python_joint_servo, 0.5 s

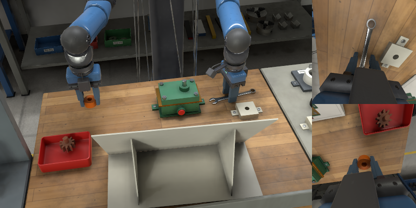R joints 6 24 81 0 -105 -12, 573 -266 107, 0 0 -100, 11 -99 0, 37. L joints -3 6 89 0 -96 107, 476 195 16, -1 0 -100, 97 25 -1, 36. Torso joints 818. Base. Camera 1353 -45 839, -72 -1 -70, 2 100 -4
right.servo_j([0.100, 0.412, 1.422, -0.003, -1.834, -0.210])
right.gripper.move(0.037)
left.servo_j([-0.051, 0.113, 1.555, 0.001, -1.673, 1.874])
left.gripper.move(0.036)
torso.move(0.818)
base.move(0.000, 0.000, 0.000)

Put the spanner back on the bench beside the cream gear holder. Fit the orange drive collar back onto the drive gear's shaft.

right.servo_j([-0.067, 0.354, 1.540, -0.003, -1.894, -0.044])
right.gripper.move(0.027)
left.servo_j([-0.064, -0.005, 1.874, 0.001, -1.873, 1.888])
